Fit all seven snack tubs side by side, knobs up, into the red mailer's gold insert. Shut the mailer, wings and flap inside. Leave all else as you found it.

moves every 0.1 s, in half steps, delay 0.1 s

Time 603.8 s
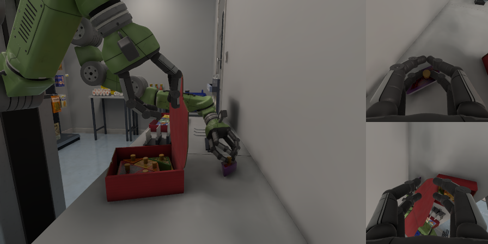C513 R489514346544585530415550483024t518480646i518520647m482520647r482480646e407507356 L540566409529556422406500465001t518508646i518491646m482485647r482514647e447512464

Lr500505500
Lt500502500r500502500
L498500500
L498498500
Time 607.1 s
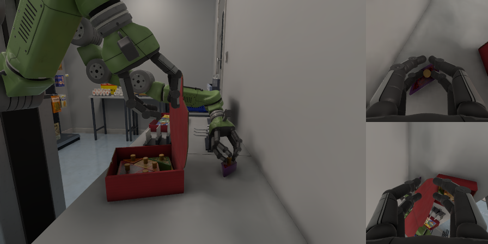C513 R489514346544585530415550483024t518480646i518520647m482520647r482480646e407507356 L540566409517566427403500477002t518509647i518491647m482485647r482516647e454506462

Lt500499499i500501499m500503499r500498499
L496494501t500497498i500505497m500508497r500493498
L490482502t500496497i500507496m500510496r500491497
L478468502i500507497r500491497
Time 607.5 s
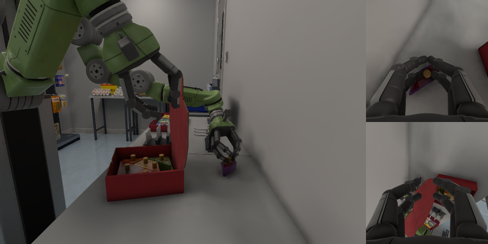C513 R490514346544585530415550483024t518480646i518520647m482520647r482480646e407507356 L540566409517566427403500477000t518507646i518494646m482486646r482515646e454506462

L448466504500498500500t500498499i500503499m500505498r500495498
L418476506i500503499
L402496509500498500500m500505499
L406510509r500495499
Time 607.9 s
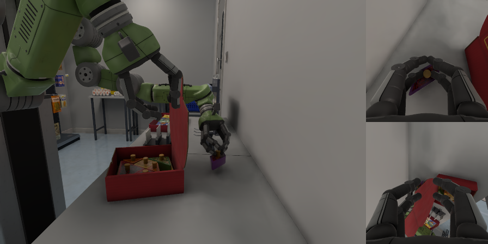C513 R490514346544585530415550483024t518480646i518520647m482520647r482480646e407507356 L530561410518566427403500476000t518507646i518494646m482487646r482515646e442509463

L434526507
L468532502
L488524502
Lr500495498
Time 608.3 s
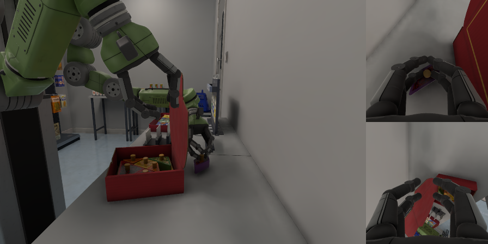C513 R489514346544585530415550483024t518480646i518520647m482520647r482480646e407507356 L516566411519566427403500475000t518507646i518494646m482487647r482515647e428514465

hold
hold
hold
hold
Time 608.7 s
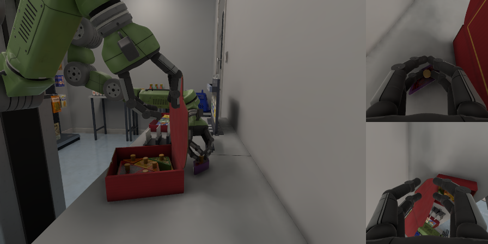C513 R489514346544585530415550483024t518480646i518520647m482520647r482480646e407507356 L516566411518566427403500475000t518507646i518494646m482486647r482515646e428514465

hold
Lt500499499i500502499m500504498r500496498
Lt500505500i500496500m500500499r500500499
Lt500511501i500488501m500495500r500504500
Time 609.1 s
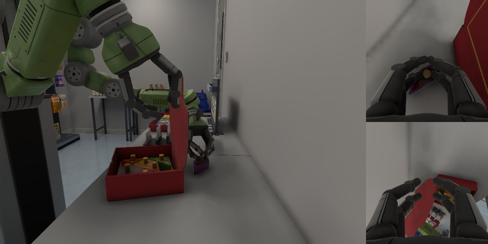C513 R490514346544585530415550483024t518480646i518520647m482520647r482480646e407507356 L516566411518566427403500475000t518508646i518494646m482486647r482515646e428514465

Lt500512501i500486501m500494500r500505500
Li500489501m500494500r500505501
Lm500497500
Lr500501500
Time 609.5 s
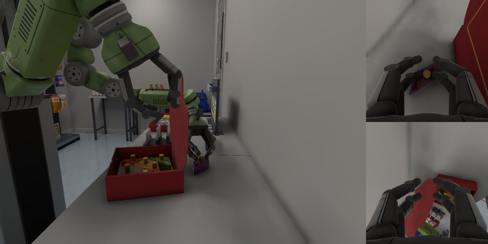C513 R489514346544585530415550483024t518480646i518520647m482520647r482480646e407507356 L516566411518566427403500475023t518520647i518481647m482480647r482520647e428514465

hold
L498490500
L498474500
L493460505
L487452515
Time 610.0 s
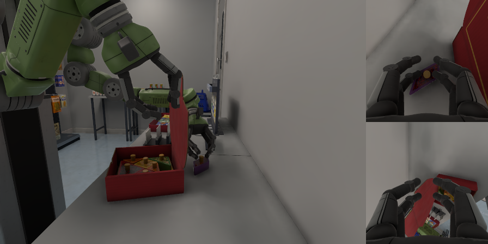C513 R489514346544585530415550483024t518480646i518520647m482520647r482480646e407507356 L516565411518566427403500475024t518520647i518480647m482480647r482520646e428514465

L488456513500502500500
L500472498500504500500
L508496488498504498500
L508518488
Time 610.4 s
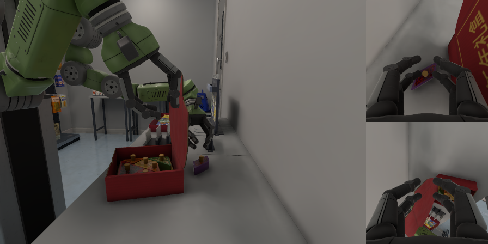C513 R489514346544585530415550483024t518480646i518520647m482520647r482480646e407507356 L514556413518566427403500476024t518520647i518480647m482480647r482520646e427511465

L503524495500502500500
hold
L498500500
hold
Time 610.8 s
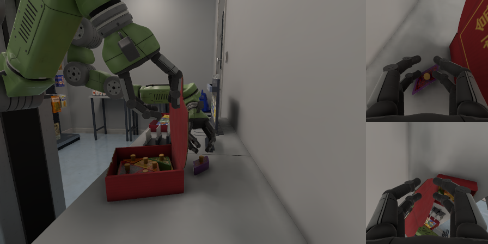C513 R490514346544585530415550483024t518480646i518520647m482520647r482480646e407507356 L516559411517566426402500478024t518520647i518480647m482480647r482520646e429512465

hold
L498514502
L498528502
L496534503
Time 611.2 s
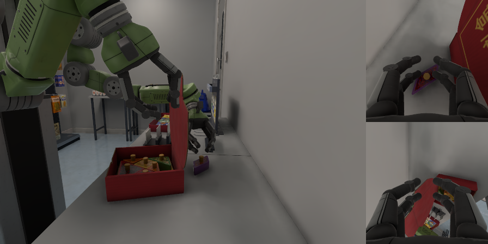C513 R489514346544585530415550483024t518480646i518520647m482520647r482480646e407507356 L516560411517566426402500478024t518520647i518480647m482480647r482520646e429512465

L498528500
L498518500
L498504500
hold
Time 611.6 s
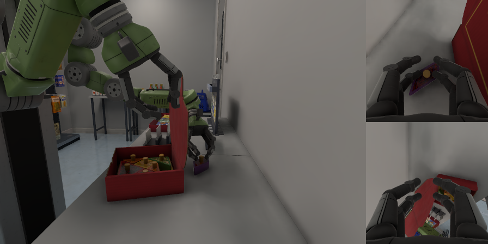C513 R489514346544585530415550483024t518480646i518520647m482520647r482480646e407507356 L516566411517566426402500478024t518520647i518480647m482480647r482520646e429514465

hold
Lt500497500i500503500m500503500r500498500
Lt500495500i500505500m500505500r500496500
Lt500495500i500505500r500496500
Lt500495500i500505500m500505500r500496500
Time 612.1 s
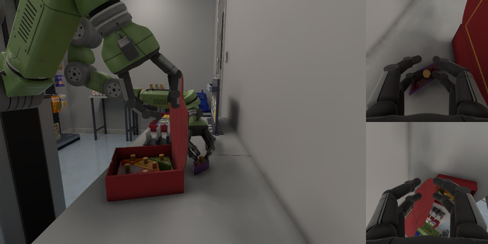C513 R489514346544585530415550483024t518480646i518520647m482520647r482480646e407507356 L516566411517566426402500478020t518518647i518482647m482482647r482519646e429514465

Lt500495500i500505500m500505500r500496500
Lt500495500i500505500m500505500r500496500
Lt500495500i500505500m500500499r500501500
Lt500495500i500505500m500500499r500501500
